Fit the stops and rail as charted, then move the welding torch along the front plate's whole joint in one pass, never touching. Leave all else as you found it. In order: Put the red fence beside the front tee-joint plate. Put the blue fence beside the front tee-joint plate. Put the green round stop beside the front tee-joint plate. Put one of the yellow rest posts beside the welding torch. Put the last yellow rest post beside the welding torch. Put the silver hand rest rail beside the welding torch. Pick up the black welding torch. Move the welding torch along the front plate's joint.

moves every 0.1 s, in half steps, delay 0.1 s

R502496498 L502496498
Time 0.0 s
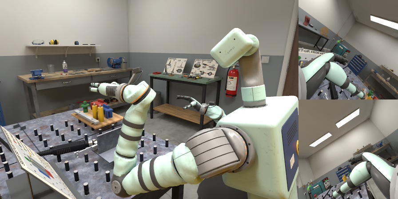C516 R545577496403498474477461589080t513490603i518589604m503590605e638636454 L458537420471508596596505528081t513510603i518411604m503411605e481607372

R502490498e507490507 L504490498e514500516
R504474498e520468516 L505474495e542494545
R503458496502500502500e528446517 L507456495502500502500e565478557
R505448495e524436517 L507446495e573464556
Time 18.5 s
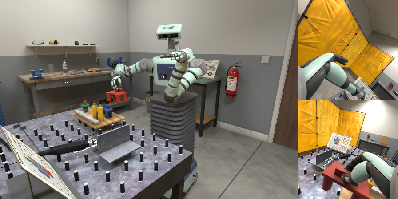C516 R447571557532580450433482428008t512528604i515550605m502549605e425564665 L522514476410508457457505590081t513510603i518411604m503411605e535580539

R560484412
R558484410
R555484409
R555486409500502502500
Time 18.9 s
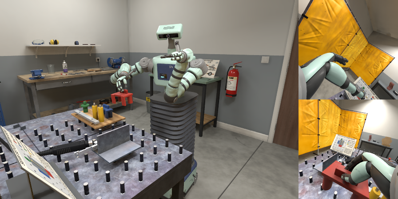C516 R461569535533580450433482428008t512528604i515550605m502549605e426570631 L522514476410508457457505590081t513510603i518411604m503411605e535580539

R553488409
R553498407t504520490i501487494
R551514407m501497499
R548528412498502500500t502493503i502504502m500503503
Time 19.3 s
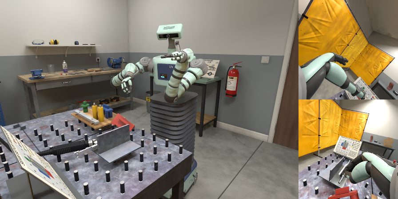C516 R472569514532580450433482428000t511539601i516543604m503543602e434570609 L522514476410508457457505590081t513510603i518411604m503411605e535580539

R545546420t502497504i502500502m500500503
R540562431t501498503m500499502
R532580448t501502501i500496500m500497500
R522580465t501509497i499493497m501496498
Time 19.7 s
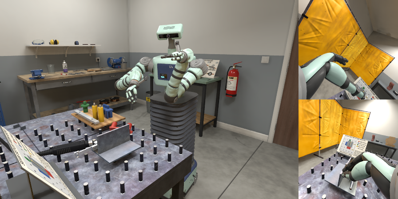C516 R479579500532580449432482429000t512535605i518544606m503543605e443573600 L522514475410508457457505590081t513510603i518411604m503411605e535580539

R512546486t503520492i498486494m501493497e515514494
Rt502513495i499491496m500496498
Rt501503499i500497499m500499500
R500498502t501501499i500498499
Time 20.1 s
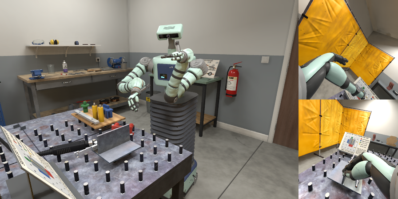C516 R481588497531580449432481429000t512538604i517543605m504541605e447577599 L522514476410508457457505590081t513510603i518411604m503411605e535580539

hold
hold
R502484502t500501499i500499500m500501500
R502474502t500493500i501508501m500509501
R502472502t500484500i501518501m500515501
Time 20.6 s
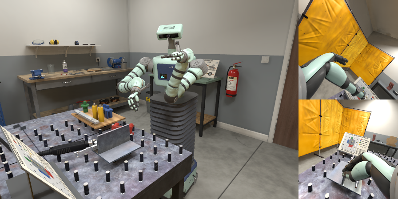C516 R481586497531580449432481429000t512535604i518544606m504542605e447577598 L522514475410508457457505590081t513510603i518411604m503411605e535580539

R500474502t500482501i500518500m500516500
R500484502m500513500
R500492502
Ri500501499
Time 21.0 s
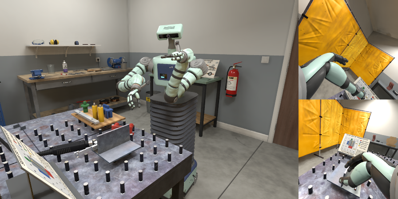C516 R481583497531580449432481429029t512518605i518561606m504559605e446575597 L522514476410508457457505590081t513510603i518411604m503411605e535580539

Rt501499500
hold
hold
R500498504
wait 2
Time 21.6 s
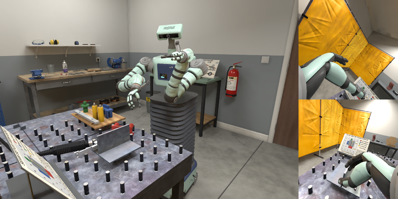C516 R481583497531580449432481429032t513517605i518561605m504561606e446575597 L522514476410508457457505590081t513510603i518411604m503411605e535580539

hold
B500499502
B499495508
B497490517
B496484526
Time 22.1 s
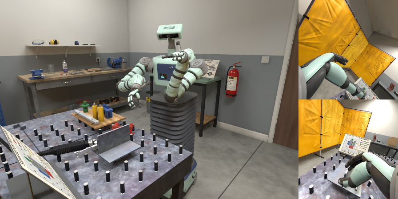C516 R483583496532580450434481427032t513517605i518561605m504561606e445575597 L525514476411508455455504589081t513510603i518411604m503411605e536580541

B495479535
B494474544
B493469551
B492466558
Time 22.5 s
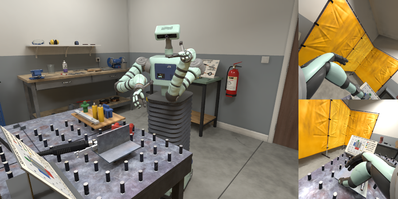C516 R490583498538580453442481421032t513517605i518561605m504561606e443575593 L534514482417508445446505584081t513510603i518411604m503411605e538580546

B492462564
B491458569
B491456574
B491454577
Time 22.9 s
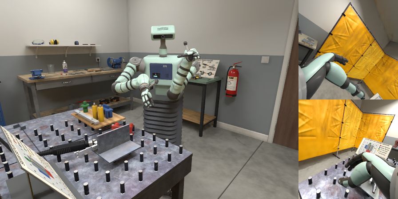C516 R506583502547580463462481410032t513517605i518561605m504561606e438575583 L552514497431508428428505569081t513510603i518411604m503411605e542580560

B490452579
B490451580
B491451581
B491452581
